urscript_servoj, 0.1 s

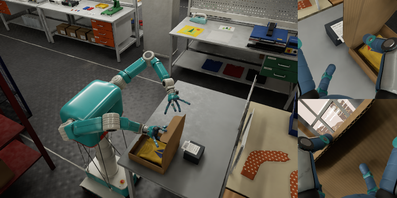R joints 123 14 -123 100 -158 96 142, 578 -7 1090, 98 -3 21, 21 0 -98, 68, tips 0 -40 123, 96 0 108, 0 42 123, -92 0 112. L joints 106 87 -104 112 -64 19 -50, 549 255 1062, 61 -58 -54, -13 -75 65, 69, tips 0 42 123, 96 0 109, 0 -41 123, -96 0 108. Torso joints 392. Base. Camera 892 -790 2131, -36 66 -66, 89 46 -3
servoj([2.1484, 0.2436, -2.1435, 1.7411, -2.7636, 1.6784, 2.4780]) # right
rq_move(116) # right
set_thumb([0.000, -0.040, 0.123]) # right
set_index([0.096, 0.000, 0.108]) # right
set_middle([0.000, 0.042, 0.123]) # right
set_ring([-0.092, 0.000, 0.112]) # right
servoj([1.8572, 1.5210, -1.8215, 1.9491, -1.1101, 0.3311, -0.8708]) # left
rq_move(115) # left
set_thumb([0.000, 0.042, 0.123]) # left
set_index([0.096, 0.000, 0.109]) # left
set_middle([0.000, -0.041, 0.123]) # left
set_ring([-0.096, 0.000, 0.108]) # left
set_torso([0.392])
set_base([0.000, 0.000, 0.0000])

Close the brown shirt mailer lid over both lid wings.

servoj([2.1289, 0.2346, -2.1444, 1.7289, -2.7604, 1.6693, 2.4763]) # right
rq_move(145) # right
set_thumb([0.000, -0.034, 0.123]) # right
set_ring([-0.095, 0.000, 0.109]) # right
servoj([1.8552, 1.5200, -1.8199, 1.9470, -1.1075, 0.3317, -0.8738]) # left
rq_move(114) # left
set_index([0.097, 0.000, 0.108]) # left
